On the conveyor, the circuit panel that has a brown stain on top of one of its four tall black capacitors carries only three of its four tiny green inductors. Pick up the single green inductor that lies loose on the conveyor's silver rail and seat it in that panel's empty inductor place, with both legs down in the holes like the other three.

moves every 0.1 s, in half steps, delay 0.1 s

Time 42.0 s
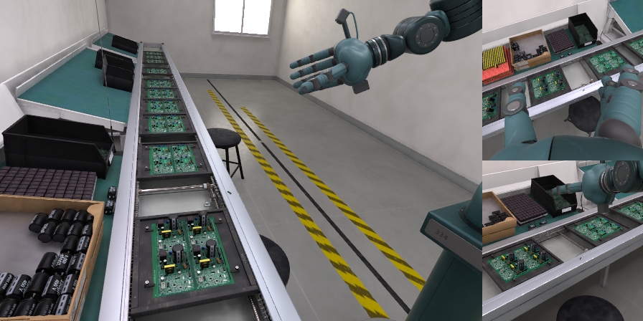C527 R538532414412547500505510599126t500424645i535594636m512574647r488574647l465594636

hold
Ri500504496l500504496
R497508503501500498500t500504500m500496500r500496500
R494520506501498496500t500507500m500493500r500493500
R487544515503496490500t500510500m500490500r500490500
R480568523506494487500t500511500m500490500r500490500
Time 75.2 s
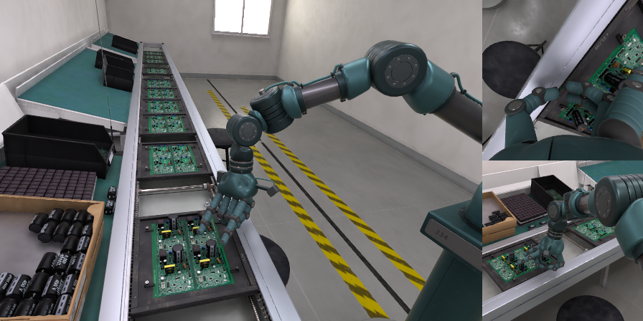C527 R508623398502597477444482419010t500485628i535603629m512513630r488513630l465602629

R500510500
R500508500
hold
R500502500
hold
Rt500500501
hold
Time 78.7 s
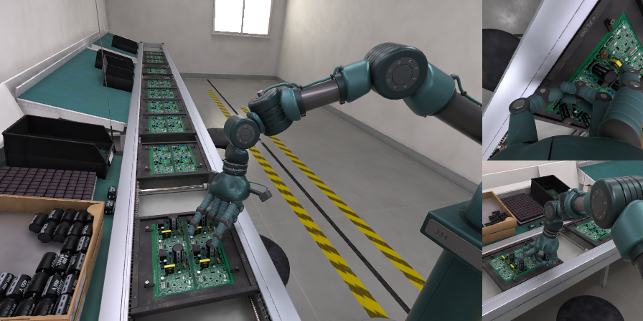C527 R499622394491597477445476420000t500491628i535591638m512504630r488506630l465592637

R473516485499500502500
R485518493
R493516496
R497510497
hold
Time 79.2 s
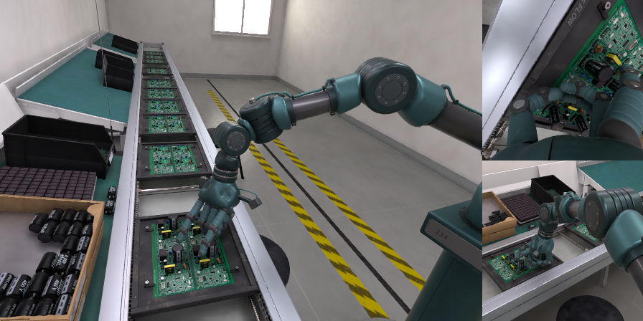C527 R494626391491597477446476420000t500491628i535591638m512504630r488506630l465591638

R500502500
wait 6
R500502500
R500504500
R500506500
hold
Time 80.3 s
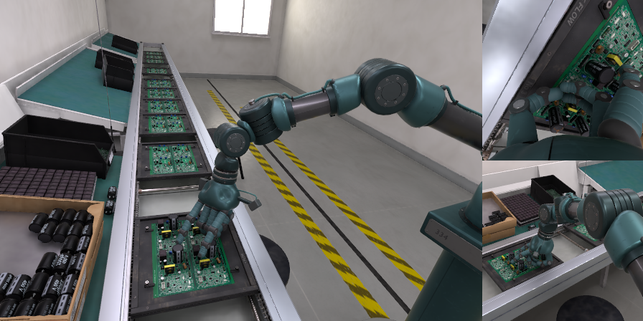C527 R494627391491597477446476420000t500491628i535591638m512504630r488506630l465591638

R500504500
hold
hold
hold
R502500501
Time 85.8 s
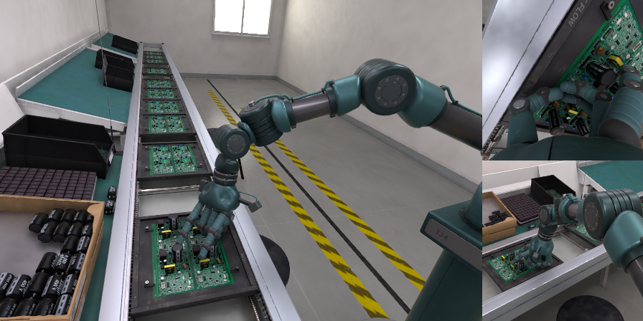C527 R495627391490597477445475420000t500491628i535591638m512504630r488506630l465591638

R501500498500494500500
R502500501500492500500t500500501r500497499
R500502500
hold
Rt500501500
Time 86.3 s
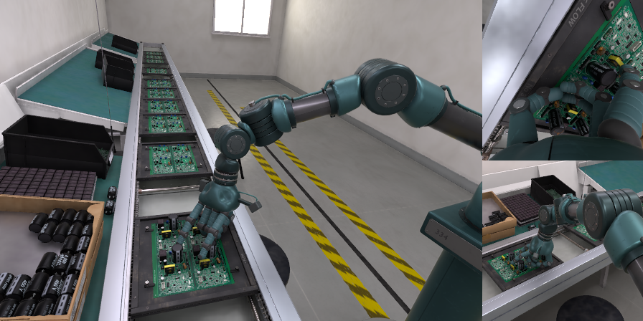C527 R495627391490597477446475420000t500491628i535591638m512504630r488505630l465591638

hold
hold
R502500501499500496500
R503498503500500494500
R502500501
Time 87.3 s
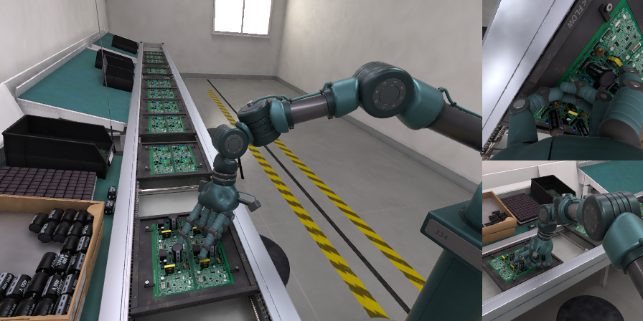C527 R495627391493597477445477420000t500491628i535591638m512504630r488505630l465591638

R497500501
R499500504
R501500504
R501500504
R503500503
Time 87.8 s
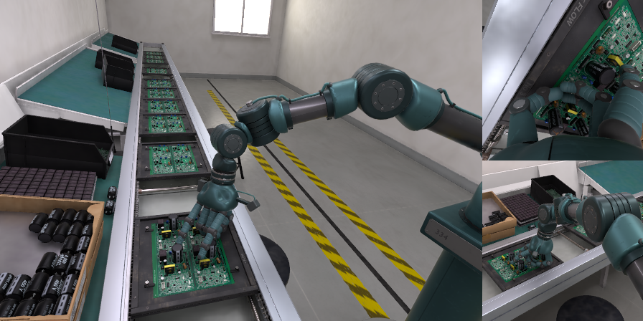C527 R494627391493597477445477420000t500491628i535591638m512504630r488505631l465591638

R504500501
R503500497
hold
R499500496
hold
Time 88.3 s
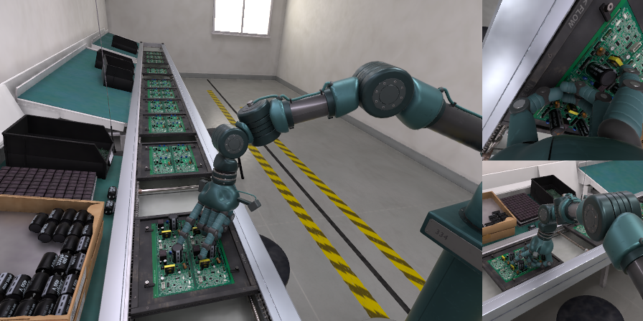C527 R495627391493597477445477420000t500491628i535591638m512504630r488505631l465591638

R497500497
R496500501
hold
R499500504
R501500503
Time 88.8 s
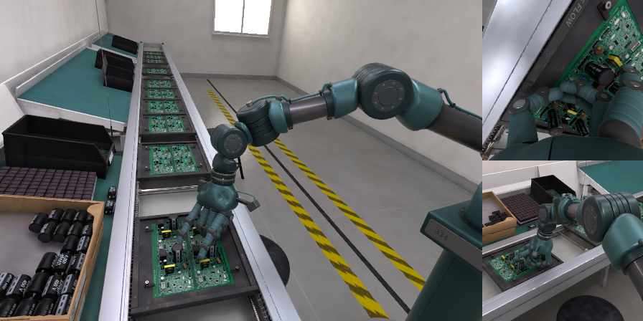C527 R494627391493597477445477420000t500491628i535591638m512504630r488505631l465591638

R501500503
R502500501
R502500501
R503500499
hold
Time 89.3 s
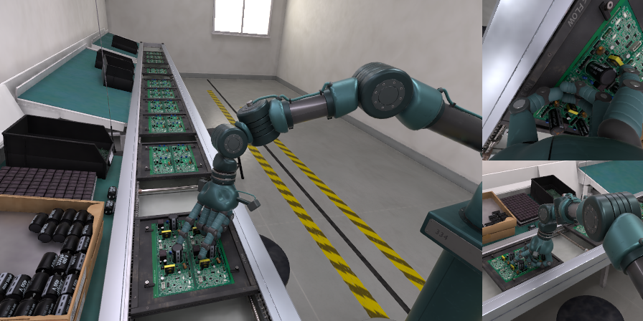C527 R495627391493597477445477420000t500491628i535591638m512504630r488505631l465591638

hold
R498500499
hold
hold
hold
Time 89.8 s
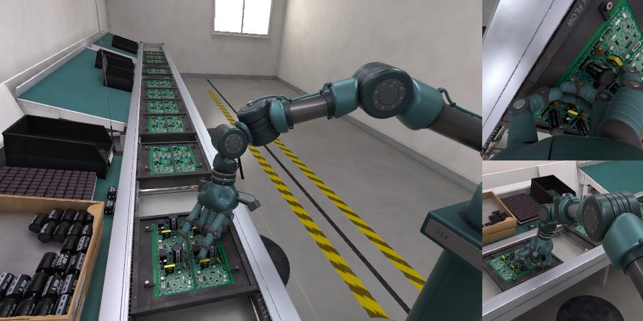C527 R495627391493597477445477420000t500491628i535591638m512504630r488505631l465591638

hold
R499500502
hold
R502500501500496500500
R502502501500492500500
R500502500500498500500
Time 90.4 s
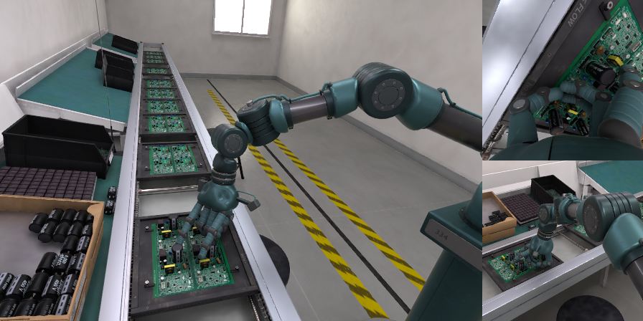C527 R495627391493597477446477419000t500491628i535591638m512504630r488505631l465591638

R498500499500506500500
R499500497500512500500
R500500500500512500500
R500500500500502500500
R500500500500492500500
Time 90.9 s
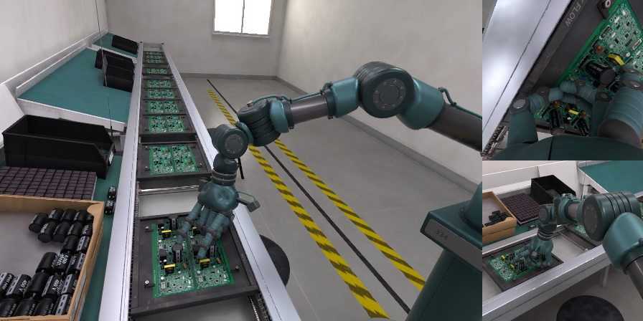C527 R495627391492597477442477422000t500491628i535591638m512504630r488505630l465591638

R502502501500488500500
R502502501500490500500
R500502500500498500500
R500502500500506500500
R498502499500512500500
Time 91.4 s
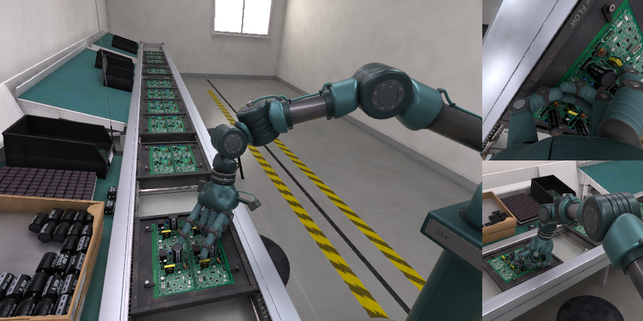C527 R495627391494597477447477418000t500491628i535591638m512504630r488505630l465591638

R498500499501512498500
R500500500500502500500
R502502501500494500500
R502502501498492499500
hold
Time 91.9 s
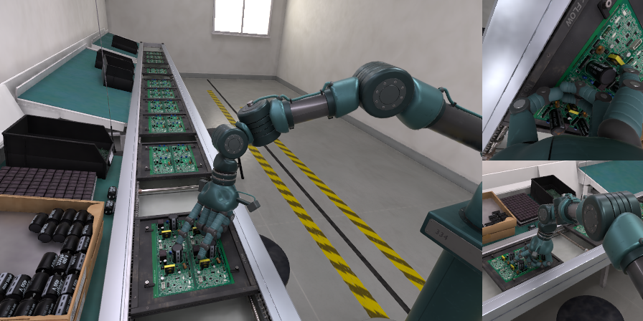C527 R495627391493597477444477421000t500491628i535591638m512504630r488505630l465591638

hold
hold
R500500500
R499500497
hold
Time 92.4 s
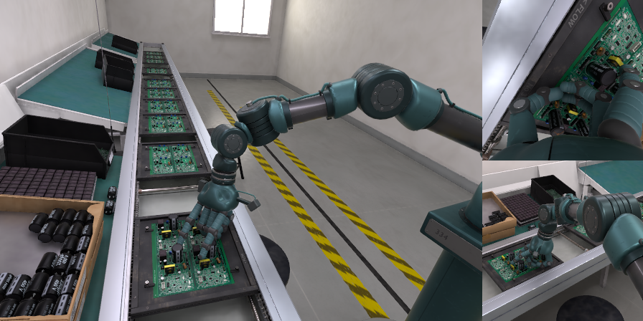C527 R495627391494597476445477420000t500491628i535591638m512504630r488505630l465591638

hold
hold
R500496500
R501492503
R505484504502498501500
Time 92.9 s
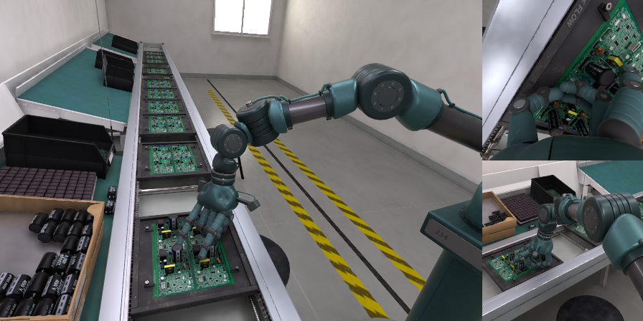C527 R495627391494597476445477420000t500491628i535591638m512504630r488505630l465591638

R509476505502494501500
R515470507503480503500
R521474513504466506500
R527482513508446509500
R529486514510434509500
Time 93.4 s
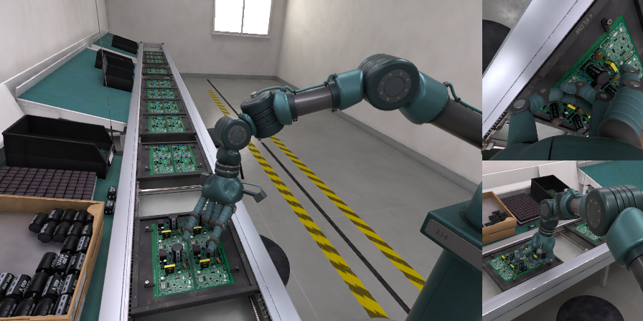C527 R498622392494597478456478413000t500491628i535591638m512504630r488505631l465591638

R530492512512426508500
R530492512510424507500
R530492512510422507500
R530492512508424507500
R530494510507426504500
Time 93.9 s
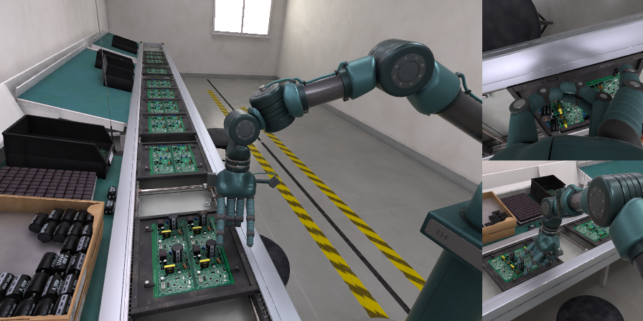C527 R505619396499599484518485403000t500491628i535591638m512504630r488505631l465591638

R526494510507432504500
R520496509506446502500
R513496504504464501500
R508498502502482501500
hold
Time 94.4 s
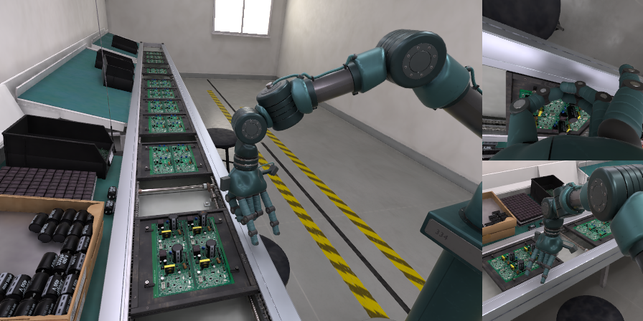C527 R511618398503599489564490424000t500491628i535591638m512504630r488505631l465591638

hold
hold
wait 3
R500500500497508503500
R500500500493520508500
R502500501486536517500
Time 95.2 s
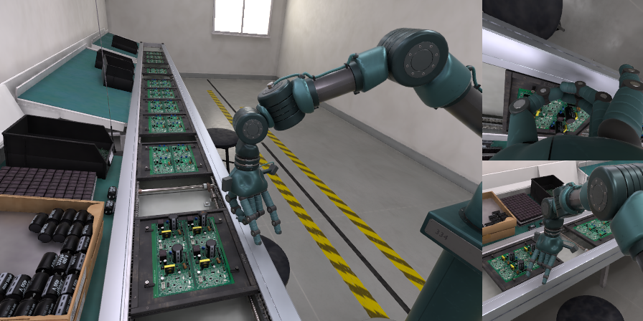C527 R512618398502599489565491425000t500491628i535591638m512504630r488505631l465591638

R503500499480548523500
R503498499475558526500
R501498496469562526500
R501500496463562524500
R503502497460560521500
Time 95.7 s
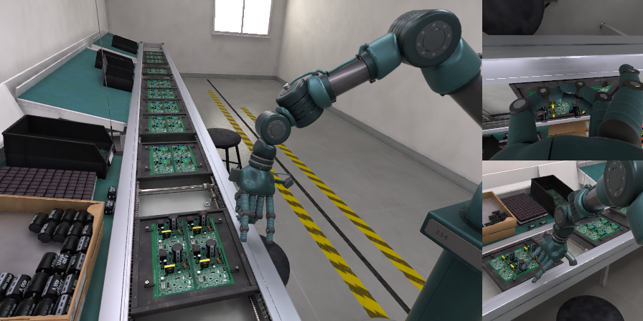C527 R511618397476594476531484406000t500491628i535591638m512504630r488505631l465591638

R503502499454558519500
R503502499450554518500
R503502499449550515500
R501502498451544514500
R501502498461532511500
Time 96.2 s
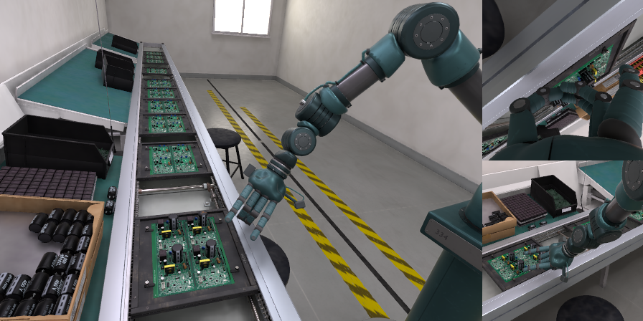C527 R511618396444573461487446417000t500491628i535591638m512504630r488505631l465591638

R500502500473520506500
R501500498486510504500
R500500500
hold
hold
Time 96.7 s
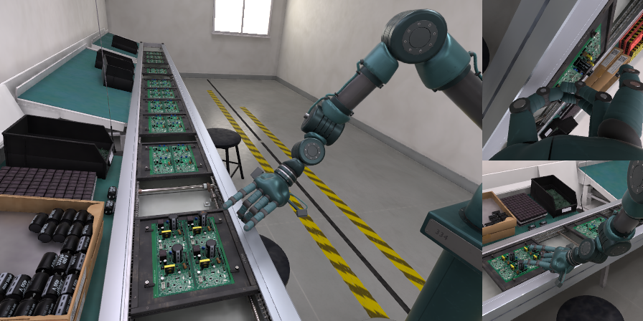C527 R511618396436564457479432430000t500491628i535591638m512504630r488505631l465591638

hold
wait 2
R502500501492508498500
R502500501485516495500
R504500501479520493500
R504500499481520494500
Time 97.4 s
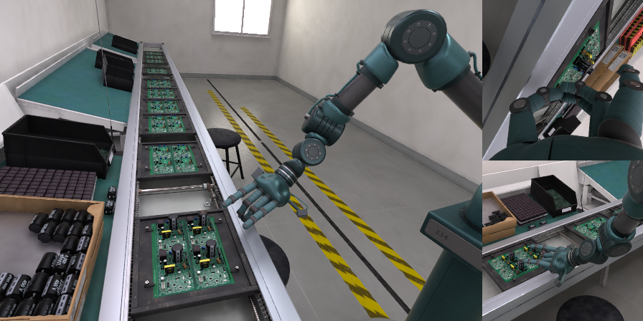C527 R512618396435563458474429434000t500491628i535591638m512504630r488505631l465591638

R503500499487512496500
hold
R499500502
hold
hold
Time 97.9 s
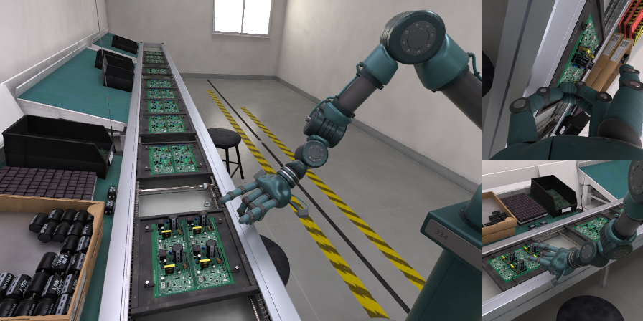C527 R512617396433561458467424444000t500491628i535591638m512504630r488505631l465591638

hold
R495500496504498493500
R487500496509496486500
R477502493517494474500
R467504492522492463500
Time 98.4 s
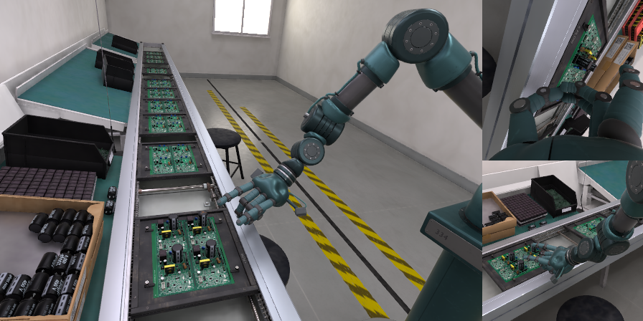C527 R510618396440569460461431439000t500491628i535591638m512504630r488505631l465591638

R461502490524488457500
R457504490525488454500
R457508488523488453500
R458510487521488454500
R464516488517492459500
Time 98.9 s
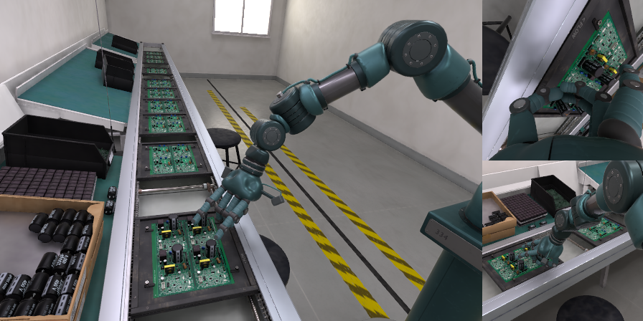C527 R501620393472591470448459425000t500491628i535591638m512504630r488505631l465591638

R468520490513494466500
R476522490507496477500
R485522493504498489500
R494516494
R497512497
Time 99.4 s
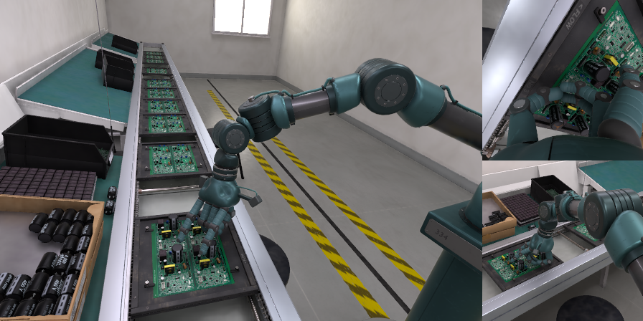C527 R495625391493597477445477420000t500491628i535591638m512504630r488505631l465591638

R498506499
R498504499
hold
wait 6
R500502500
R500504500
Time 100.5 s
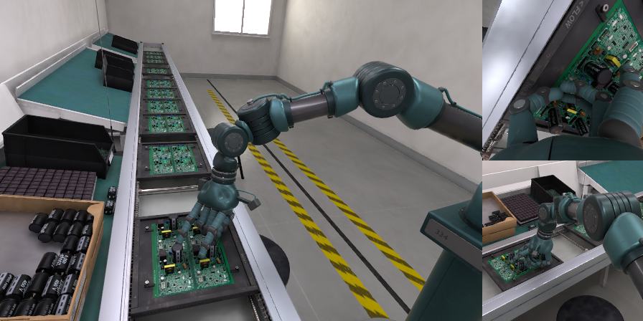C527 R495626391493597477445477420000t500491628i535591638m512504630r488505631l465591638

hold
R501502503
hold
R502502501
hold
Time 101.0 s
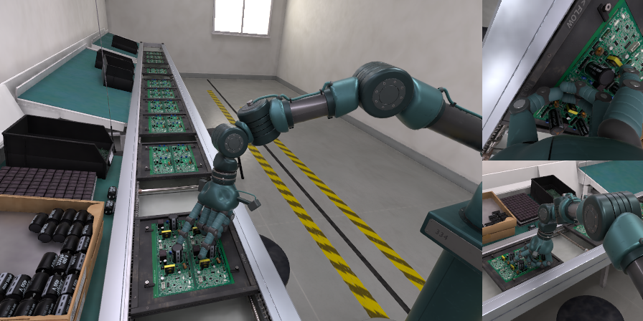C527 R495627391493597477445477420000t500491628i535591638m512504630r488505631l465591638

R501500498
hold
R499500497
hold
R498500499
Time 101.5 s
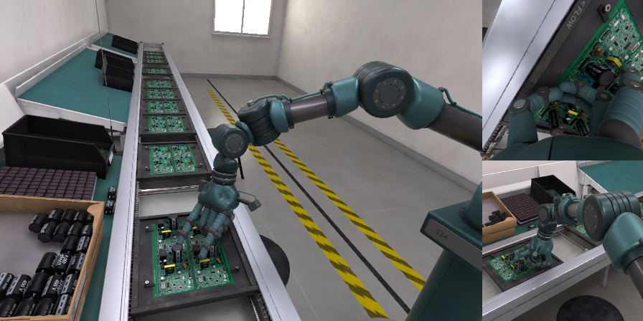C527 R495627390493597477445477420000t500491628i535591638m512504630r488505631l465591638

R497500501
hold
R499500502
R501500503
hold
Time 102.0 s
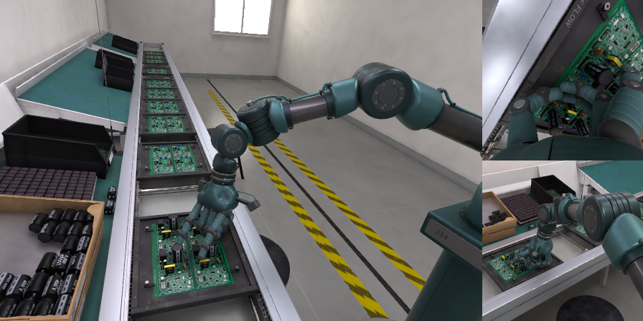C527 R495627391493597477445477420000t500491628i535591638m512504630r488505631l465591638

R504500501
R503500499
hold
hold
R499500497
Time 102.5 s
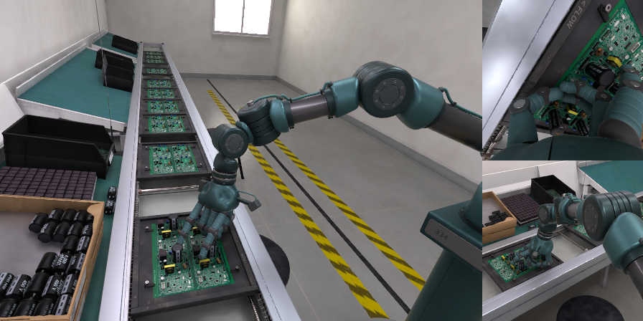C527 R495627391493597477445477420000t500491628i535591638m512504630r488505631l465591638

hold
R498500499
hold
R499500502
R499500502
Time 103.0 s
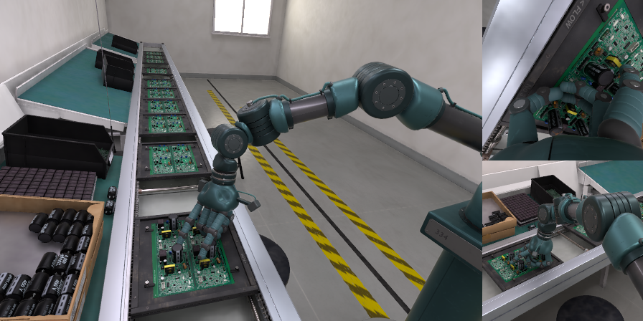C527 R495627390493597477445477420000t500491628i535591638m512504630r488505631l465591638

hold
R502500501
hold
hold
hold
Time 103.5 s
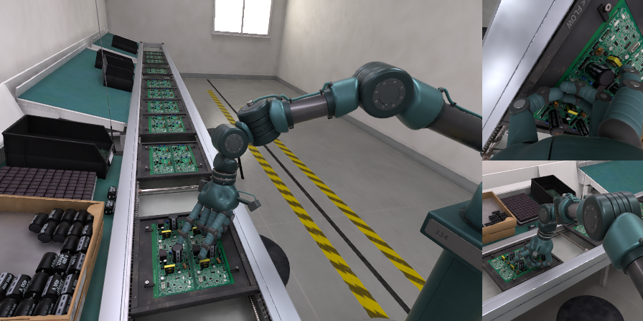C527 R495627391493597477445477420000t500491628i535591638m512504630r488505631l465591638

hold
R500500500500498500500
R500500500500492500500
R502502501500488500500
R500502500500496500500
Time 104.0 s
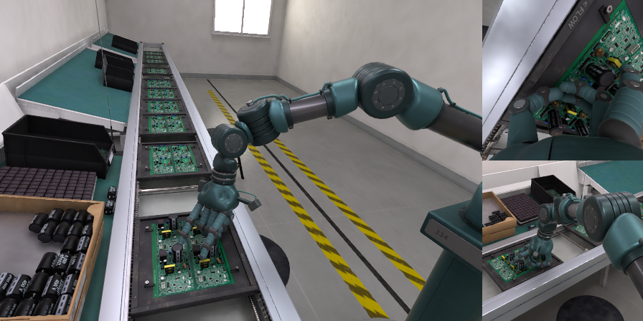C527 R495627391494597476447477418000t500491628i535591638m512504630r488505631l465591638

R500500500500506500500
R498500499500512500500
R498500499500512500500
R500500500500504500500
R500500500500494500500
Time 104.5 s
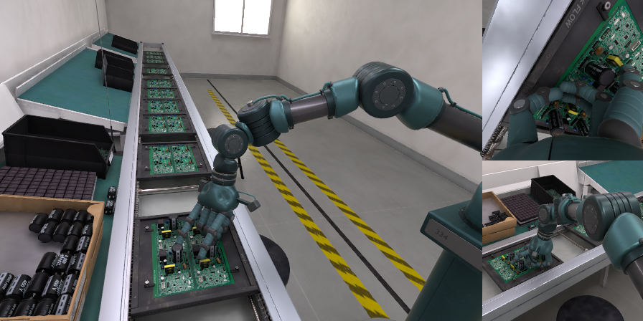C527 R495627391493597477443477421000t500491628i535591638m512504630r488505631l465591638

R502500501500488500500
R502500501500488500500
R500500500500496500500
R498502499500506500500
R498502499500512500500
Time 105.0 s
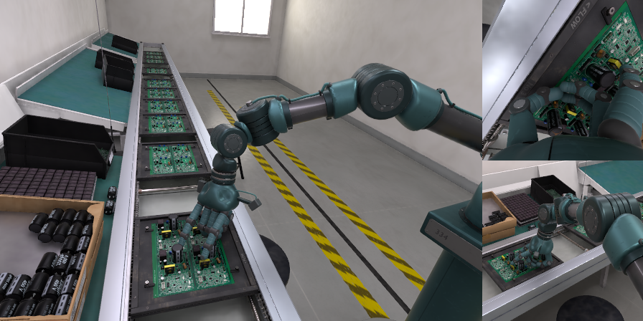C527 R495627391494597477447477418000t500491628i535591638m512504630r488505631l465591638

R500500500500512500500
R500500500500502500500
R500500500500494500500
hold
hold
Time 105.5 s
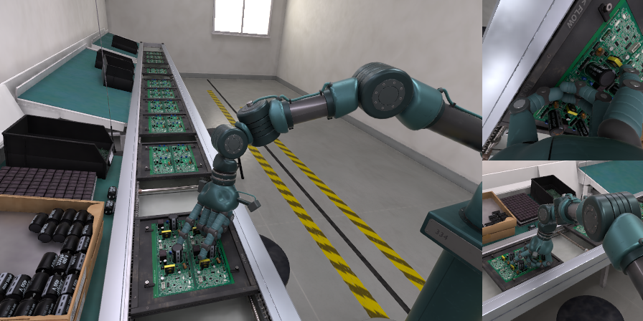C527 R495627391493597477446477419000t500491628i535591638m512504630r488505631l465591638

R500502500
hold
hold
R502500501499498497500
R502500501499496496500
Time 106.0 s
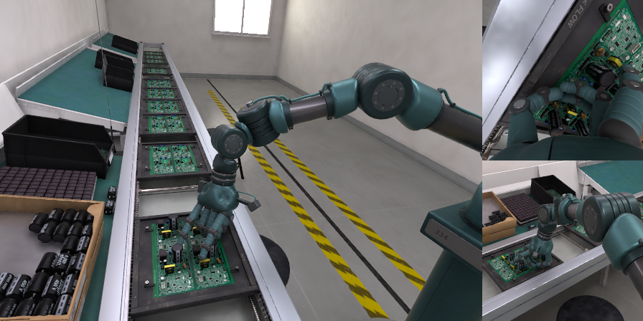C527 R495627391494597476446477419000t500491628i535591638m512504630r488505631l465591638

R501500503500490494500
R501500503499484496500
R502500501499486497500
R501500498498496499500
R499500497500508500500
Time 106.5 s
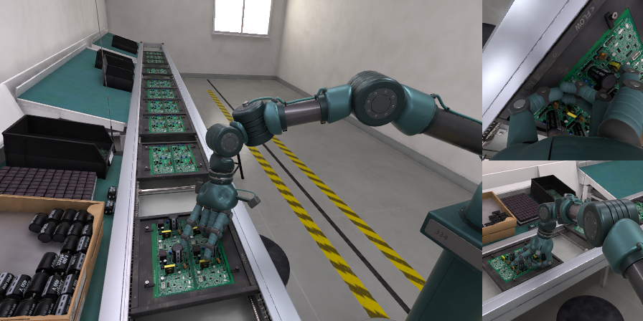C527 R495627391499597475452478415000t500491628i535591638m512504630r488505631l465591638

R499500497500518500500
R499500497500522500500
R496500499500522500500
R498500499500516500500
R498500499500504500500
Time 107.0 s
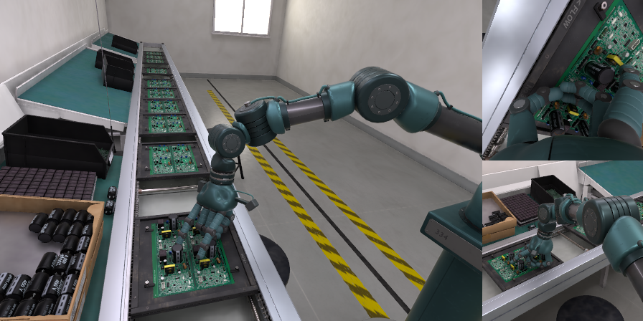C527 R495627391495597476439478423000t500491628i535591638m512504630r488505631l465591638

R501500503500492500500
R501500503500482500500
R501500503500480500500
R502500501500482500500
R502502501500488500500
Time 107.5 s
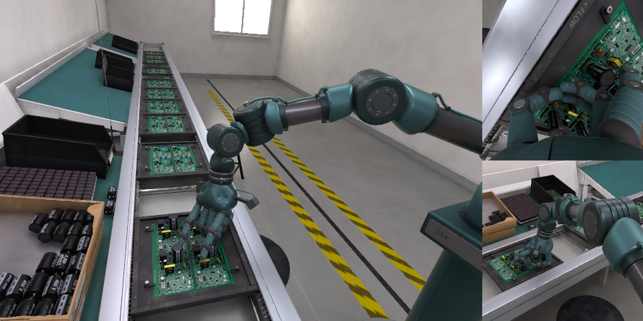C527 R495627391498597476448478417000t500491628i535591638m512504630r488505631l465591638

R500500500500498500500
R501500498500506500500
R499500497500514500500
R499500497500516500500
R498500499500514500500
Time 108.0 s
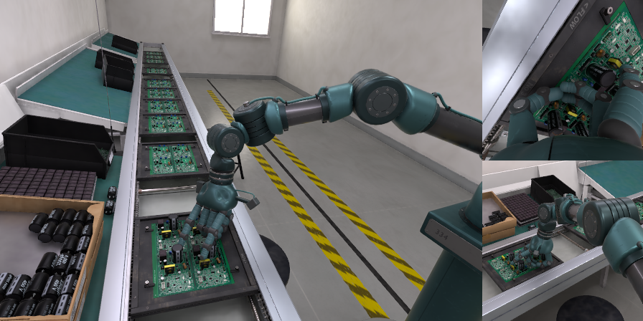C527 R495627391497597476446478419000t500491628i535591638m512504630r488505631l465591638

hold
hold
R500500500500494500500
R502500501500490500500
R500502500499492497500
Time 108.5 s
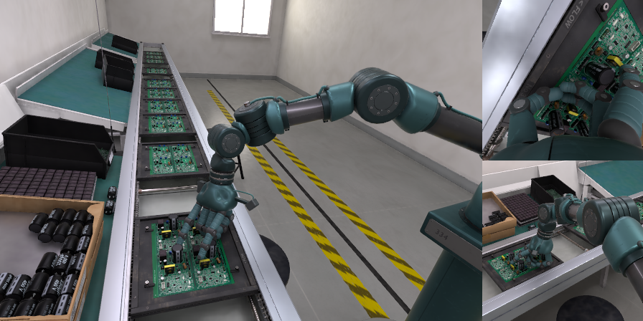C527 R495627391497597476445478419000t500491628i535591638m512504630r488505631l465591638

R500502500499496496500
R500502500499498496500
R502502501499500496500
hold
hold
